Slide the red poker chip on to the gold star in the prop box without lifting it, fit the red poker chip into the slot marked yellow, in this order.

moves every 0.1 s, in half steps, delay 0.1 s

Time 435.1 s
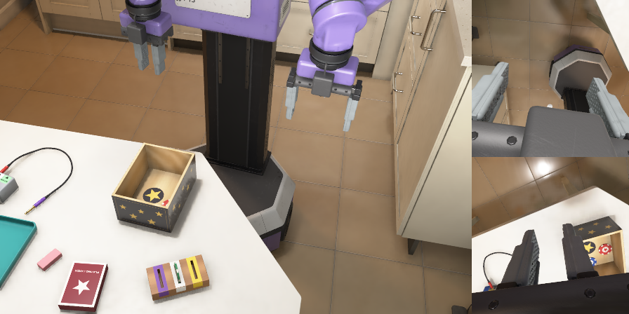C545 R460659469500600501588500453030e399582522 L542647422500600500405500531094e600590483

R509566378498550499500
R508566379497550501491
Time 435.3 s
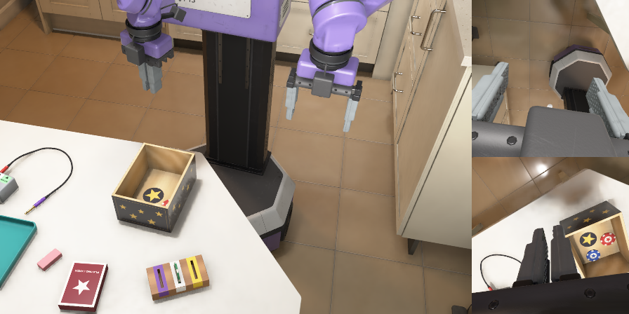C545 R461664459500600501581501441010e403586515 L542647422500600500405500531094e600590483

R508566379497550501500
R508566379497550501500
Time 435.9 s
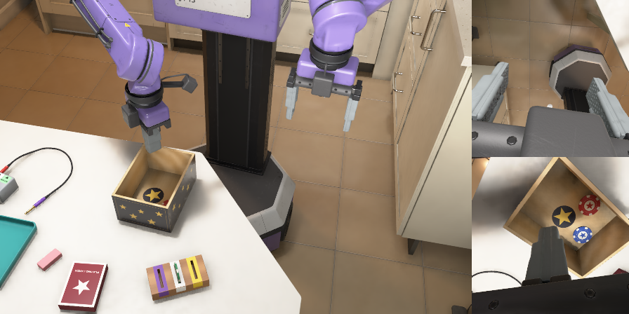C545 R463681430500600502549501413000e421604498 L542647422500600500405500531094e600590483

R506606426497536501500
R503600452496524500500
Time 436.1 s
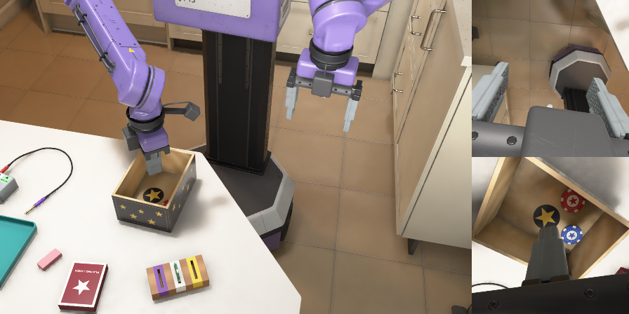C545 R463687424500600502541502409000e425608496 L542647422500600500405500531094e600590483

R501576473
R499544488
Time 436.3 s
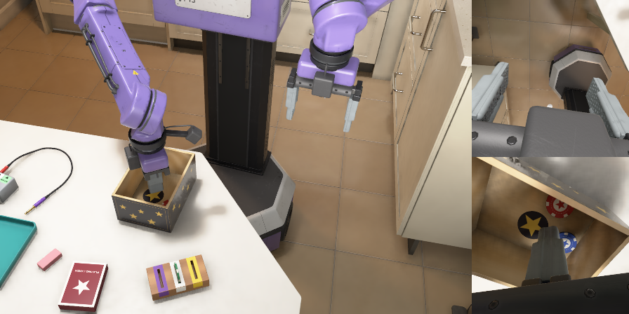C545 R464697420500600501534501406000e431619493 L542647422500600500405500531094e600590483

hold
hold
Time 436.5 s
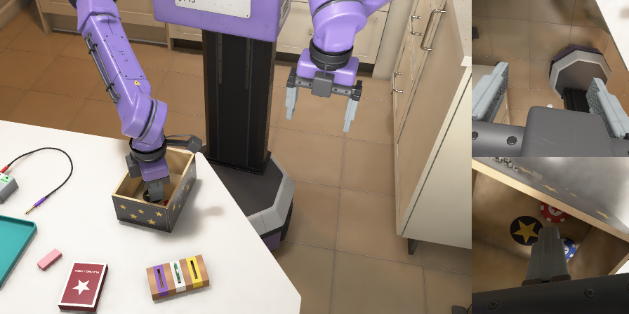C545 R463699419500600500534500406000e431621493 L542647422500600500405500531094e600590483

hold
hold
R512510499
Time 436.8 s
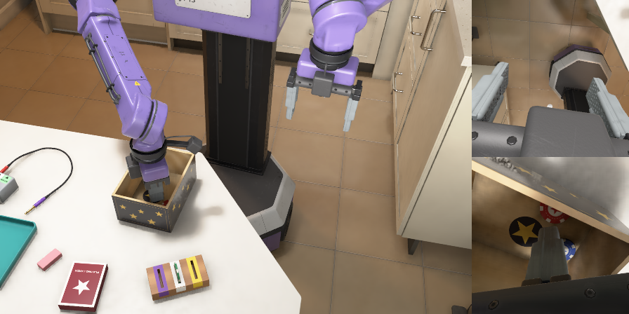C545 R464699419500600500534500406000e431621493 L542647422500600500405500531094e600590483

R523520499
R531526501
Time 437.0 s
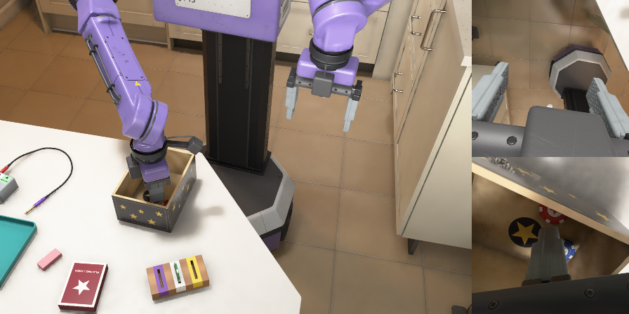C545 R465701419500600500534500406000e432622493 L542647422500600500405500531094e600590483

R530528500
R521528500
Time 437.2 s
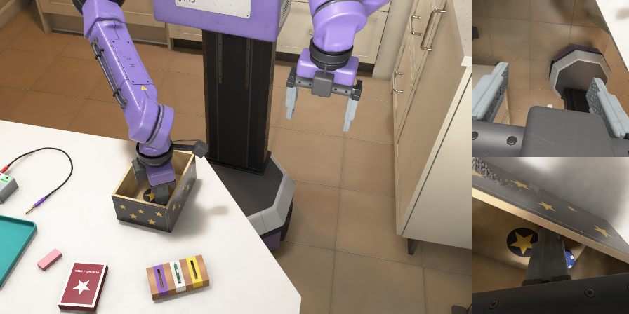C545 R468703419500600500534500406000e435624493 L542647422500600500405500531094e600590483

R511528501
R500520504
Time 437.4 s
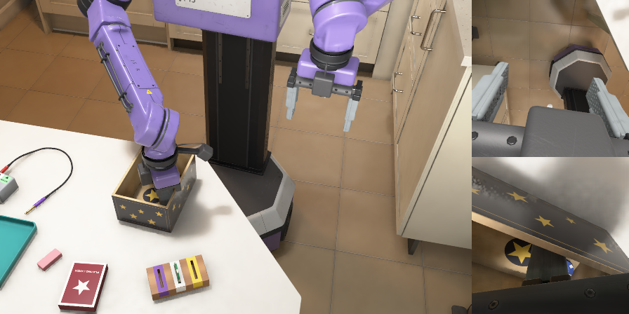C545 R469705419500600500534500406000e436626493 L542647422500600500405500531094e600590483

R492510507
R482510516
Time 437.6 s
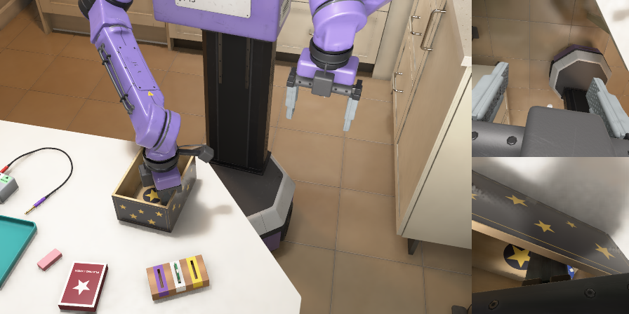C545 R469705419500600499534499406000e436626493 L542647422500600500405500531094e600590483

R472510521e463476501
R463510530
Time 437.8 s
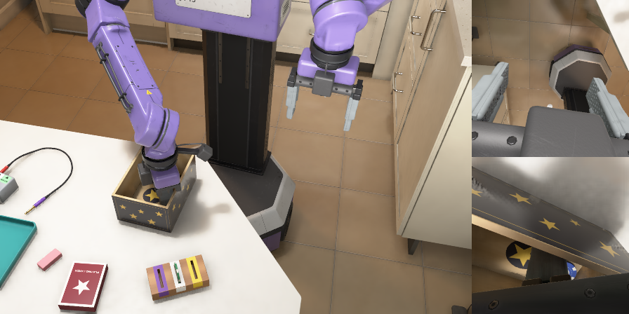C545 R467705421500600499534499406000e433624493 L542647422500600500405500531094e600590483

R457510533
R457510533
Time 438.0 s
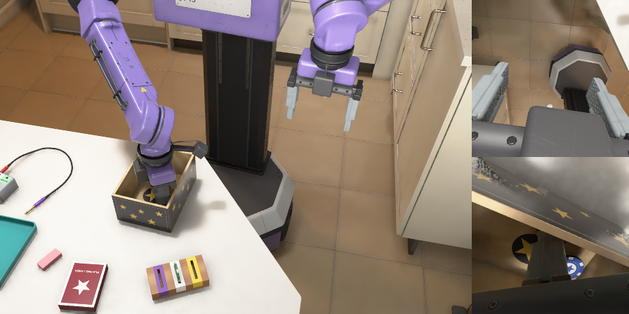C545 R464705423500600499534499406000e428621493 L542647422500600500405500531094e600590483

R460510531
R468510526
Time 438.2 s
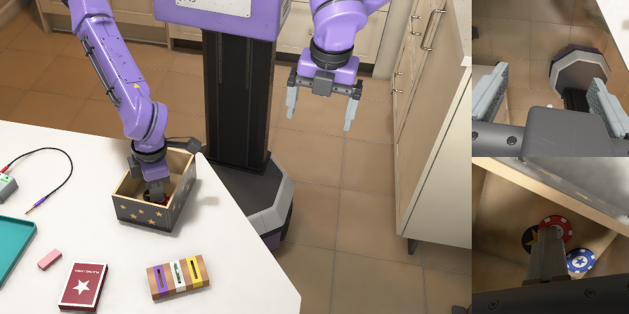C545 R462705425500600499534499406000e426619494 L542647422500600500405500531094e600590483

R476508519
R484502512
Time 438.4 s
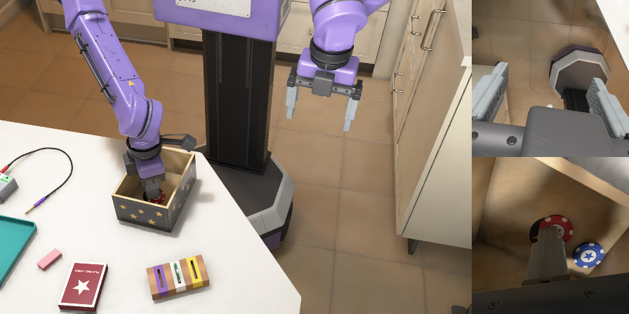C545 R459705427500600499534499406000e422617495 L542647422500600500405500531094e600590483

R493494505
R505490498
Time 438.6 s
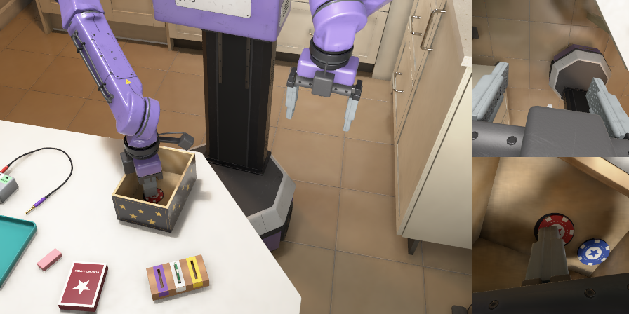C545 R459705428500600499534499406000e421617495 L542647422500600500405500531094e600590483

R515490492502500501540
R517492493500500500540
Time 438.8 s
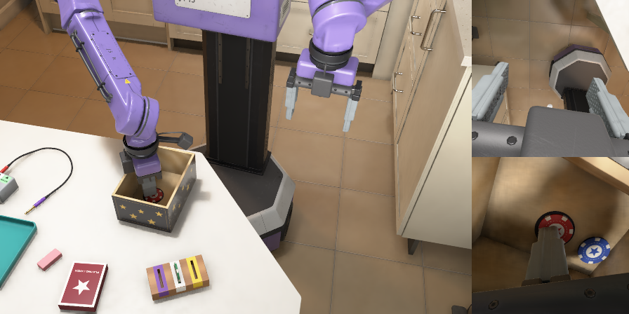C545 R459704427500600500534500406012e422616495 L542647422500600500405500531094e600590483

R511496497500500500534
hold
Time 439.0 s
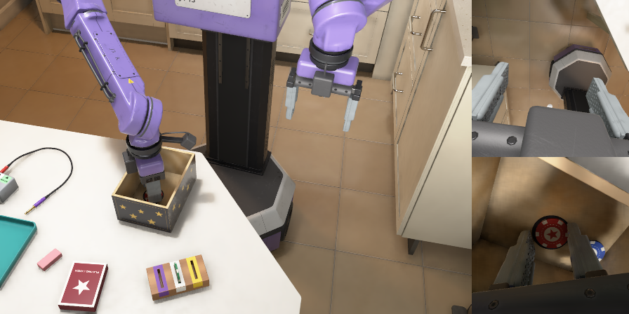C545 R460704427500600500534500406046e423617495 L542647422500600500405500531094e600590483

R500502500
R498508499
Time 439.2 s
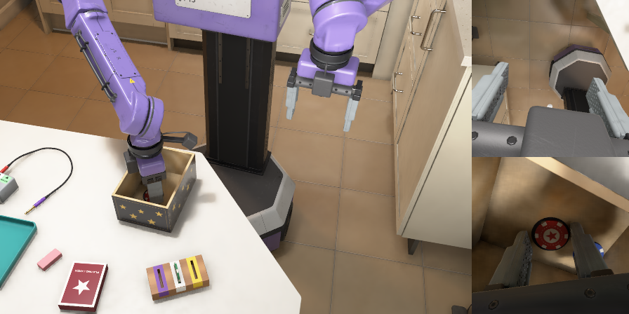C545 R461704427500600500534500406046e423617495 L542647422500600500405500531094e600590483

R498516499
hold
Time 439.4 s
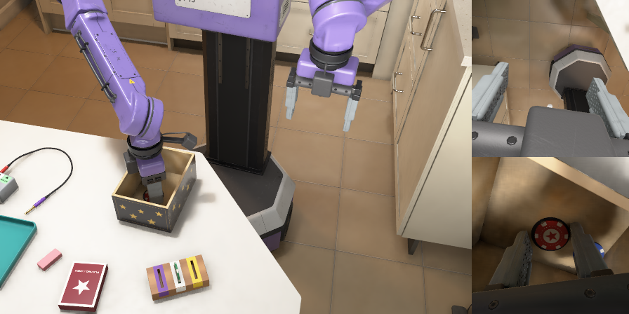C545 R460705427500600500534500406046e423617495 L542647422500600500405500531094e600590483

hold
R500502500
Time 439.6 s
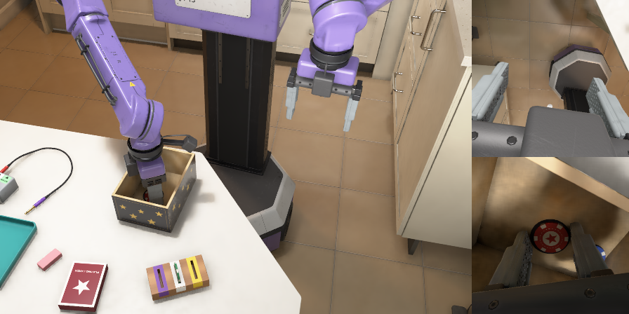C545 R460706427500600500534500406046e423618494 L542647422500600500405500531094e600590483

hold
hold
R500500500500500500485
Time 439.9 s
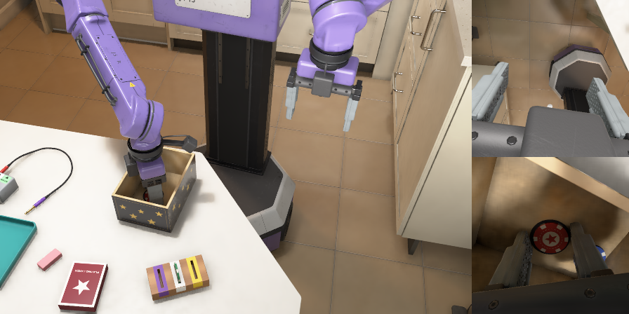C545 R460706427500600500534500406046e423618494 L542647422500600500405500531094e600590483

hold
hold
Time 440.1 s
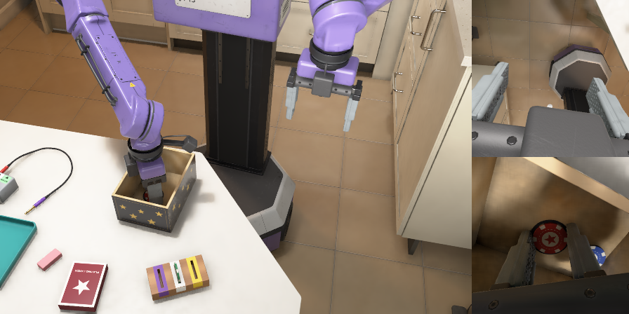C545 R460706427500600500534500406038e423618494 L542647422500600500405500531094e600590483

hold
R499490502501502498500 L487502500501498503486
R499474502502504492490 L463508501501496510500
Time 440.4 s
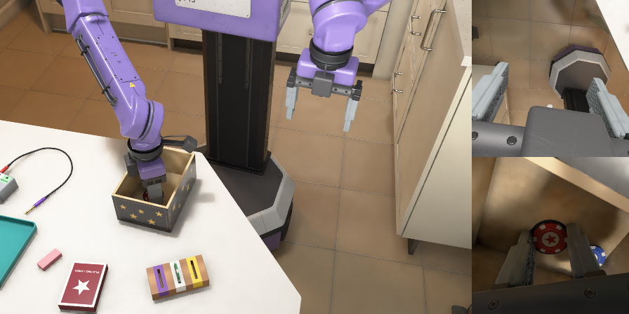C545 R460706427500600500534500406038e423618494 L542647422500600500405500531094e600590483

R500456500504506484500 L430516499502492517474
R500446500506510472500 L400524500504488527500
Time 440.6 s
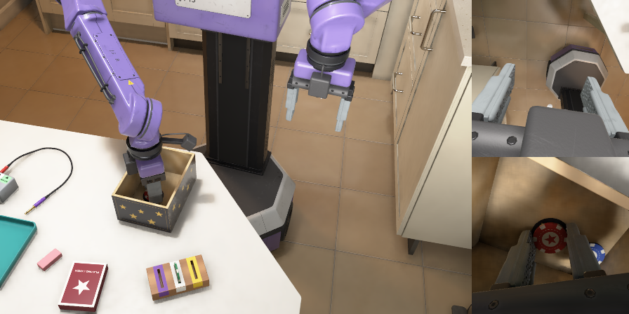C545 R461703427503600501532499405038e421617495 L538649422496600501404495529066e598590482

R498442499508514461500 L380528499504486534486e472510467
R500444500509516455500 L371532498505484541500e473518465
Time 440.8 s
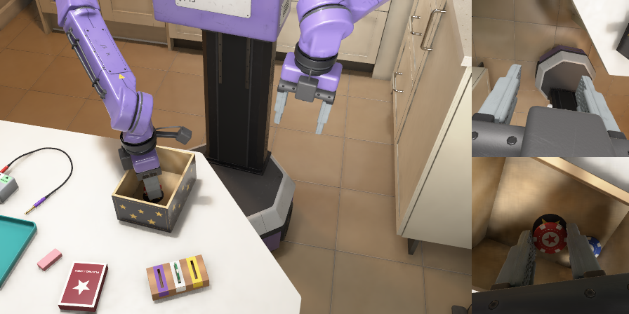C545 R461699427510599502530499405038e420616495 L531650422490599501404490526054e596590481

R500444500510518453500 L368532499506482544487e476524464
R500448500509516455500 L370532500506482544500e477524467
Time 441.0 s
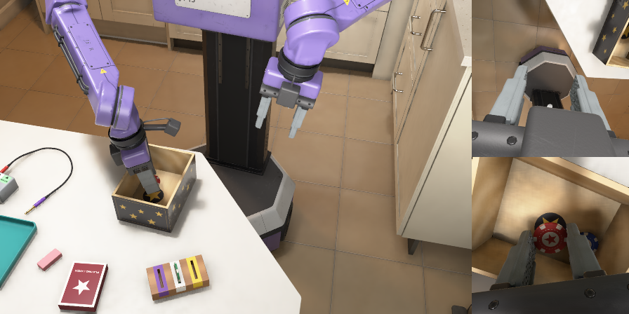C545 R461694427526596504524497403038e412617498 L518654422476597502405476521039e593592477

R502448496509518455500 L370530500505480546486e477526467
R502448492509516455500 L371530498505480546500e475528466
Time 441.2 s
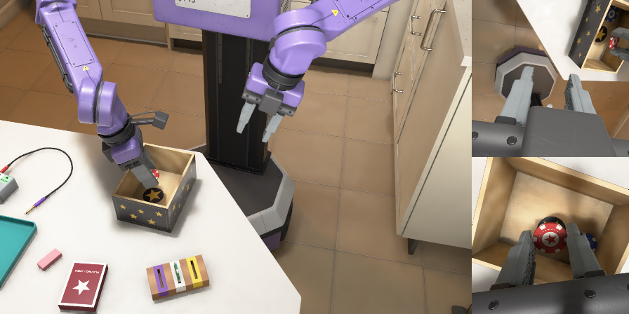C545 R461690427535593504520497402038e410617498 L510655422467594503407467517027e592592475

R504448488510518453500 L371532498505480546495e473530465
R507448483510516453500 L368532499505482546500e468534462
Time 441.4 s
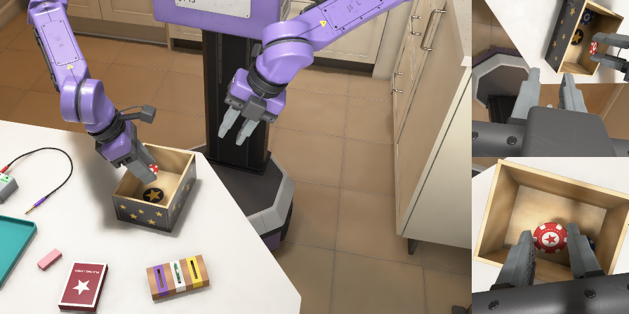C545 R461685426550586504514497401038e405619500 L497659422453588502412453509020e588595471

R510452478509516457500 L368538499506482544500e462538461
R512458474509514462500 L371548498504482543500e455544457
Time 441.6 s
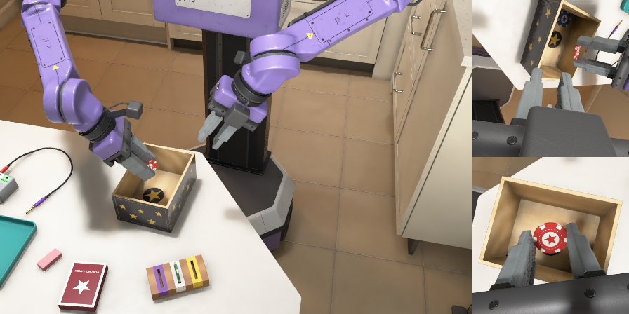C545 R462681424561579504509498400038e404622501 L486662422443582501418443504020e585598468

R510470478506510472500 L383558498503486536500e449544459
R506482485502506483500 L399564498502490526500e446542462
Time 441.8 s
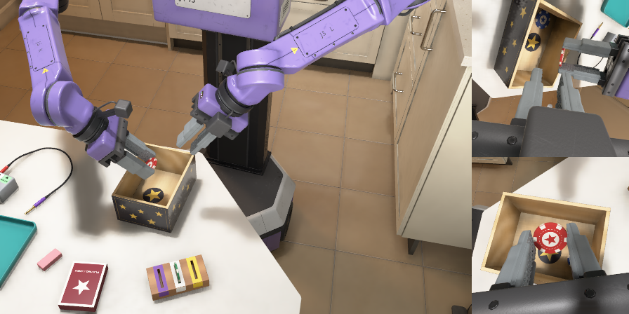C545 R462678423567574504506500400038e404623501 L478665422436577499423436501020e583600466

L421560498500494516500e449538468
L444548499
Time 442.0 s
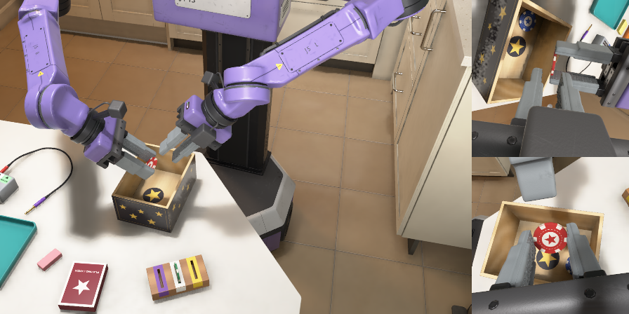C545 R463677421571571503504500400038e404625500 L468671421431572498428431498020e576605461

L466532500
L482516499
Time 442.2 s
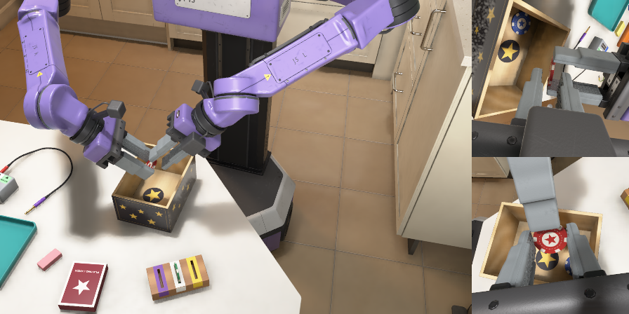C545 R463677421571571503504500400038e404625500 L465675421430571498429430498020e573607460

hold
hold
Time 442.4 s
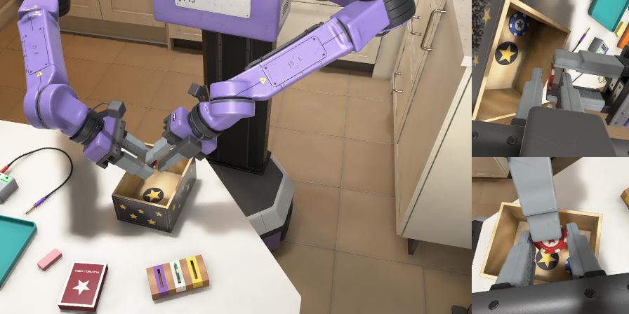C545 R463677421571571503504500400038e404625500 L464675421429571498429429498020e573607459

hold
L500500500500500500479
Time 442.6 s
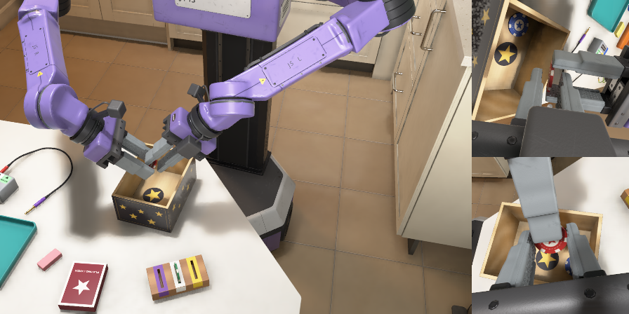C545 R463677421571571503504500400038e404625500 L464675421429571497429429498020e572607459

hold
hold
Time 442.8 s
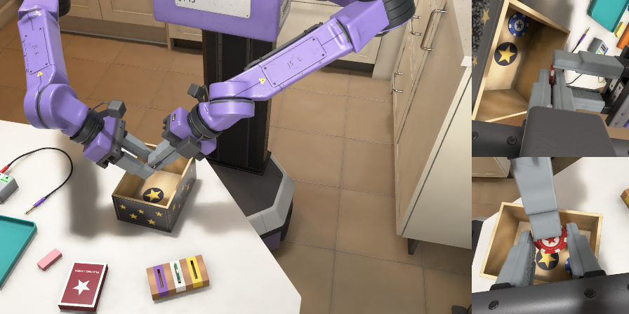C545 R463677421571571502504500400038e404625500 L464675421429571497429429498002e572607459

hold
R500500500500500500514
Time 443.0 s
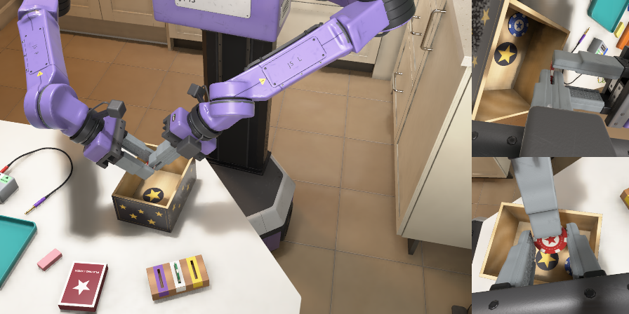C545 R463677421571571502504500400038e404625500 L464675421429571497429429497002e572607459

hold
hold
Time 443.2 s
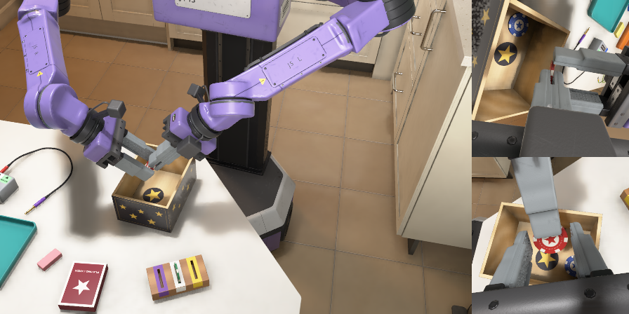C545 R463677421571571502504500400052e404625500 L464675421429571497429429498002e572607459

hold
R497498501 L504500500
R479492505 L523500492500498496500
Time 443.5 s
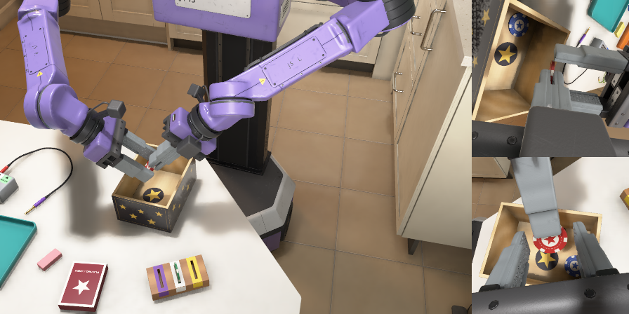C545 R463677421571571502504500400052e404625500 L464676421429571497429429498002e572607459

R455482507 L544502481497494489500
R425470512 L555506457494488478500
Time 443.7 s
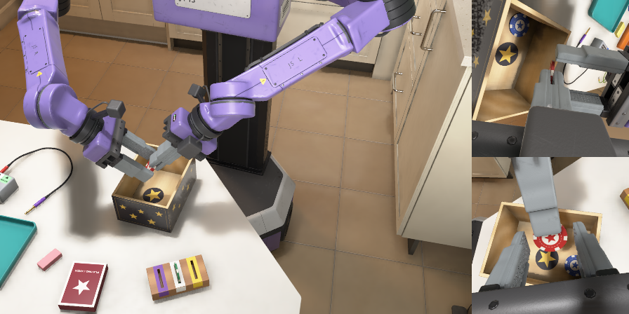C545 R461676421571571502504500400052e403624501 L466676420430571497429430497002e574606460

R404460514 L554510438490484467500
R406462515 L545512422488480459500
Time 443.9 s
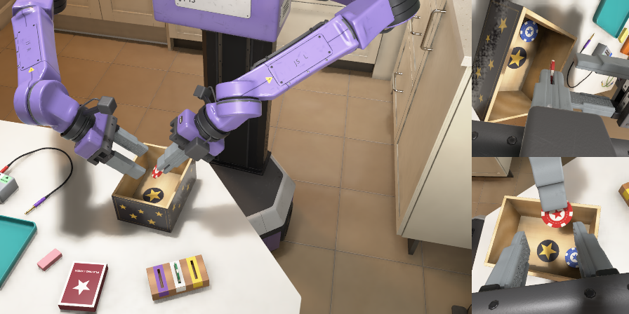C545 R455674422571571502504499400052e399623503 L470676417434575493425434496002e573603461

R420468513 L538512414485478456500e424452502
R450482509 L533512413485478453500
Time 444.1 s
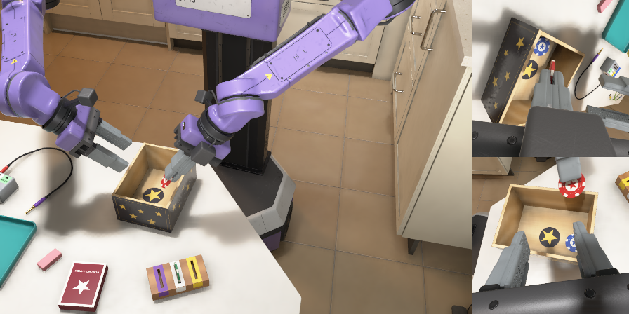C545 R447671423571571502503499400052e396621505 L474677411444582488418443494002e567599461

L532512415485478453500
L532512415484478455500
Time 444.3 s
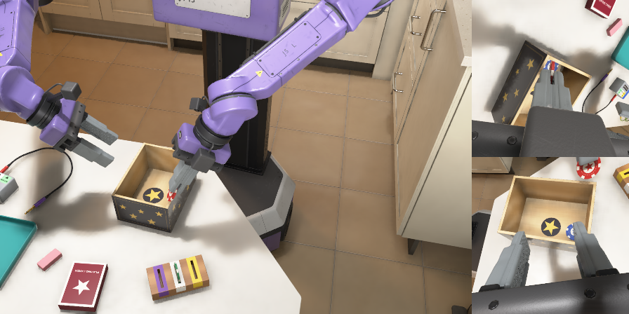C545 R443669424571571502503499400052e395621506 L476679404456588481412454491002e560596461

L530512416484478455500
R500498500 L530512416484478455500
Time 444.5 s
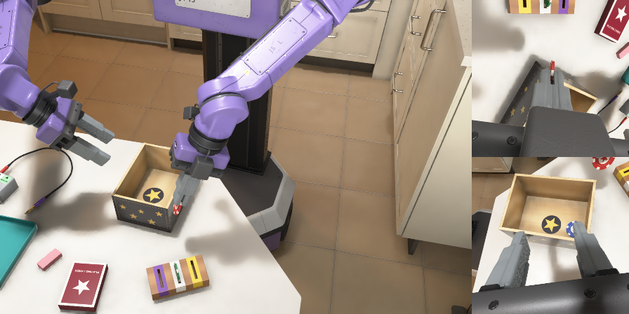C545 R443669424571571502504500400052e395621506 L479680397469592475407465487002e552595461

L528514415484478455500
L528530419484478455500
